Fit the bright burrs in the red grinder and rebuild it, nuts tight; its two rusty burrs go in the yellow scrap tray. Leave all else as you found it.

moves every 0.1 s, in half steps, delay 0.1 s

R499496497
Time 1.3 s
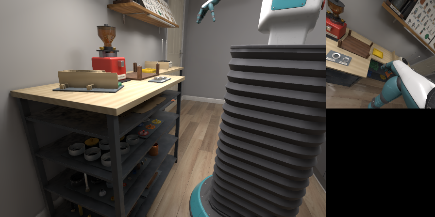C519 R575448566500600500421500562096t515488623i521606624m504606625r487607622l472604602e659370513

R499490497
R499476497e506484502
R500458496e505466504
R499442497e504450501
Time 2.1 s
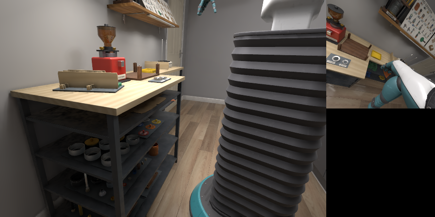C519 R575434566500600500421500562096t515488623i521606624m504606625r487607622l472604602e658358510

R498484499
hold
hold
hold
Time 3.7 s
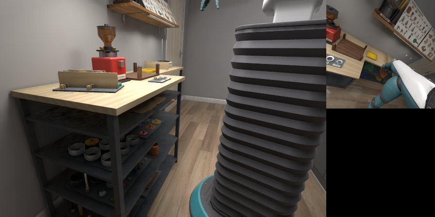C519 R582427574498600504422496562096t515488623i521606624m504606625r487607622l472604602e669359516

R540482541508504503500
R544484542508504503500
R547486545508506503500
R549492546508506501500
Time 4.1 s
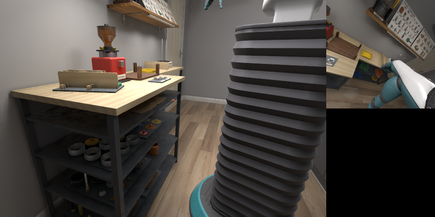C519 R590424583496599510424491564096t515488623i521606624m504606625r487607622l472604602e680371521

R547498545506508500500
R546504543504508501500
R544508542504508501500
R540516541504510501500
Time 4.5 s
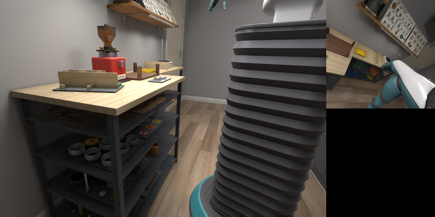C519 R600424593495599513427487567096t515488623i521606624m504606625r487607622l472604602e689387527

R537522539503510499500
R532526535500510500500
R525530531498510499500
R516534525498510499500e478600524
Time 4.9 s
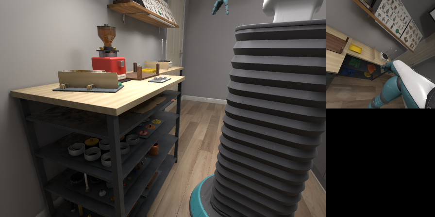C519 R608429601495599514432486572096t515488623i521606624m504606625r487607622l472604602e691408533

R511536521496508499500e469590521
R503538516494508498500e465590519
R498538512492508497500e460582517
R491536507492506497500e457572514
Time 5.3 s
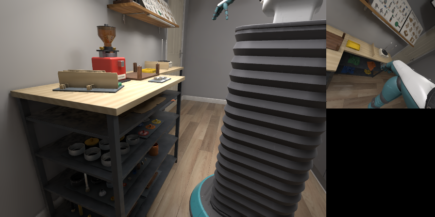C519 R610438605496599511436489576096t515488623i521606624m504606625r487607622l472604602e685428537

R488534504492504497500e453564511
R485532499492504497500e452558508
R482526496492504497500
R481524495494502498500
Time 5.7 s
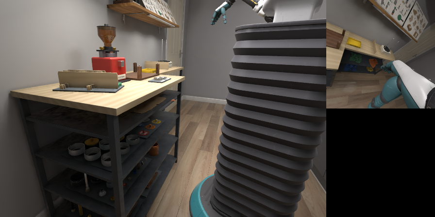C519 R608445606498600506439494579096t515488623i521606624m504606625r487607622l472604602e676441540

R481518493494502498500
R484516492494500498500
R486510493494500498500
R489508494
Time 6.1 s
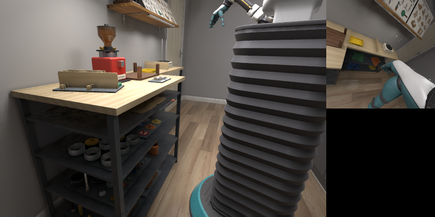C519 R605450605500600501439499580096t515488623i521606624m504606625r487607622l472604602e667448540

R491502495
hold
R500496496500500500500
hold
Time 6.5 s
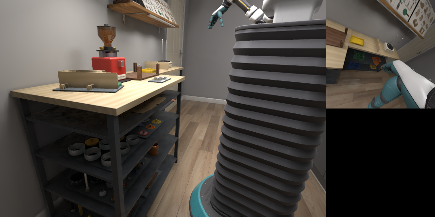C519 R603451604500600500440500580096t515488623i521606624m504606625r487607622l472604602e664451540

hold
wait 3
R498494495
R498492495
hold
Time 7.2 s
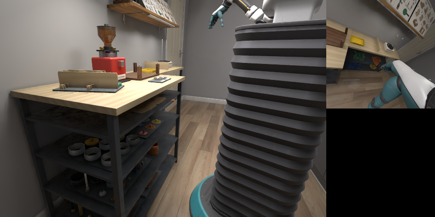C519 R603450604500600500440500580096t515488623i521606624m504606625r487607622l472604602e664451540

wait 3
Ri501500500r500495501
Rm501500500r500472499l501485506
Ri502500500m502500500r501440477l505454502
Rr502441452l507436478
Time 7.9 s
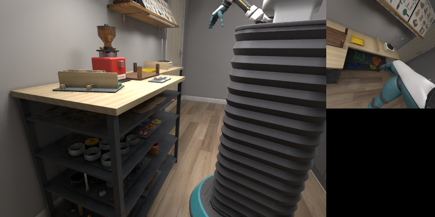C519 R603450604500600500440500580096t515488623i522605624m504606625r487598623l472602604e664451540

Rr504465447l506452454
Rr502491466l504479458
Rl501499479
Rr500500497l500502494
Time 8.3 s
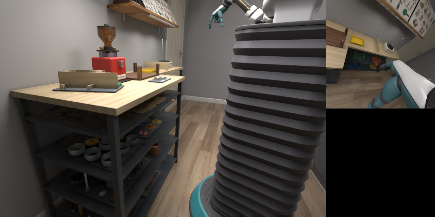C519 R603450604500600500440500580096t515488623i523606624m506606625r490540569l478537567e664451540

Rl500501497 B500500501
B501499506
Rl501500498 B502497515
B504495524
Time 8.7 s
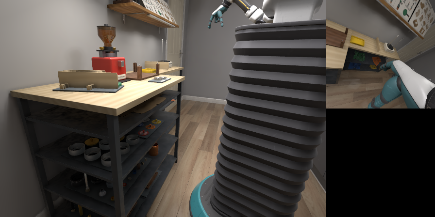C519 R602450604500600500439500579096t515488623i523606624m506606625r490540567l478539561e663451541

B506494533
B507492541
B508490549
B510489557
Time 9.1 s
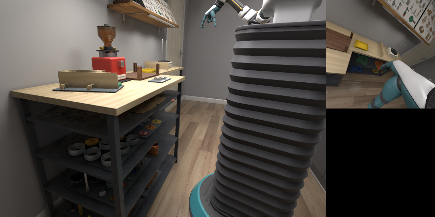C519 R587450605500600500432500574096t515488623i523606624m506606625r490540566l479539560e653451548

B511489563
B512487569
B513486575
B513486579
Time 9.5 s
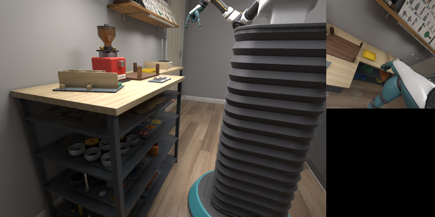C519 R555450603500600500420500560096t515488623i523606624m506606625r490540566l479539560e630451559

B514485582
B515484585
B515484585
B515485586
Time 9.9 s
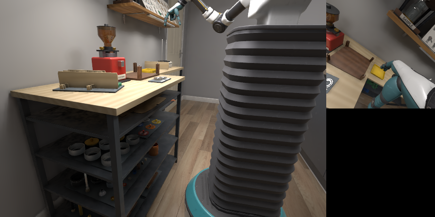C519 R515450592500600500408500540096t515488623i523606624m506606625r490540566l479539560e598451566

B515485586
B514485584
B514485581
B513486577
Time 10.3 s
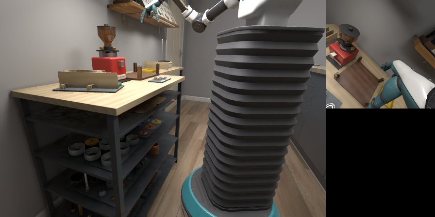C519 R476450570500600500401500516096t515488623i523606624m506606625r490540566l479539560e563451566

B513486573
B511487567
B510489562
B509490556
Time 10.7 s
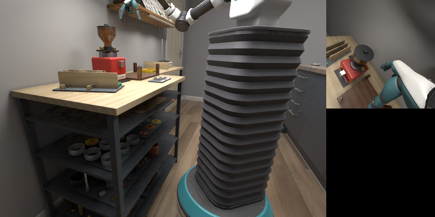C519 R448450545500600500400500495096t515488623i523606624m506606625r490540566l479539560e534451559

B508491547
B507492540
B505494531
B504496523
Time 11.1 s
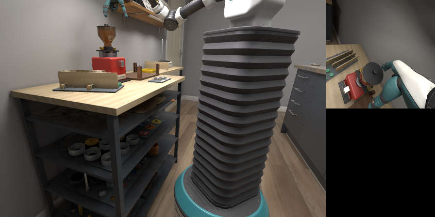C519 R432450524500600500402500481096t515488623i523606624m506606625r490540566l479539560e516451551

B502498513
hold
hold
hold
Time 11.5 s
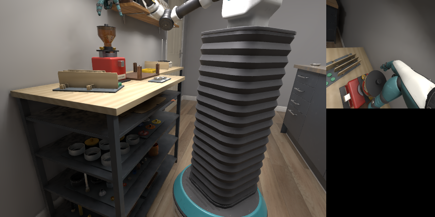C519 R428450517500600500403500476096t515488623i523606624m506606625r490540566l479539560e511451548

hold
hold
hold
hold
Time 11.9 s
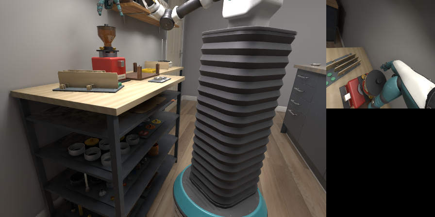C519 R429450517500600500403500476096t515488623i523606624m506606625r490540566l479539560e511451548

hold
R492494504500494500500t500502501i501497501m500498500
R480494508500488500500t500512501i501485501m500488500
R463506514500480500500t500511501
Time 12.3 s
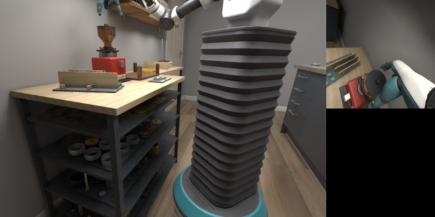C519 R428450518500600500403500475096t515488623i523605624m506606625r490540566l479539560e510451547

R453522517500478500500t500514501i500488500m500488500
R461532513500482500500t500512500i500490500m500488500
R480530508502490501500t500512500i500488500m500488500
R495518502t500512500i500489500m500488500
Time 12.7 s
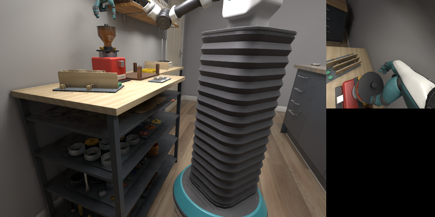C519 R420454521501600500407500463071t515504625i524588626m506591625r490540566l479539560e506451541

R503504499499498502500t500511500i500488500m500488500
R505496498t500510500i500488500m501488500
Rt500509500i500494500m501488500
Rt500508500i500495500m500495500
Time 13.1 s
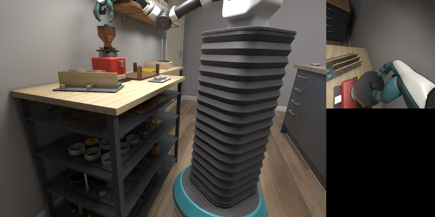C519 R419457521500600500408500460042t515517625i524573626m506575625r490540566l479539560e507452541

Rt500503500m500496500
Ri500499500m500499500
Rt501509498i499494499m500494499r500500498l500500499
Rt500502500i500499500m500499500r500500499l500500499
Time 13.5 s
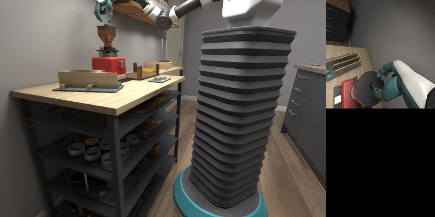C519 R419457521500600500408500460030t515523625i524568626m507568625r490540566l479539560e507452541

Rl500499500
Rr500500501l500500501
hold
Ri500501500
R504500500502500501500
R507506498
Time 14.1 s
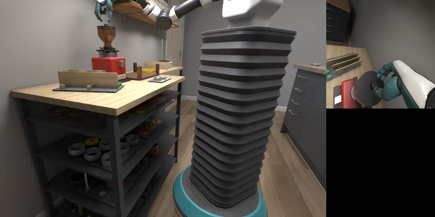C519 R419457521500600500408500460027t515526625i524567626m506567625r490540566l478539560e507452541

R509512499
R506518500
R504520500
R503522497
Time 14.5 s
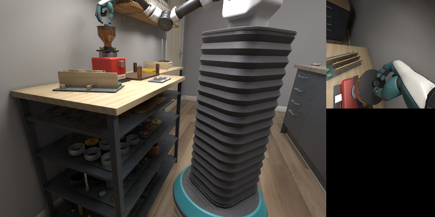C519 R419460521500600500408500460027t515526625i524568626m506567625r490540566l478539560e508453543

R503514497
hold
R503498499
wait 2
Rt500506500i500494500m500495500
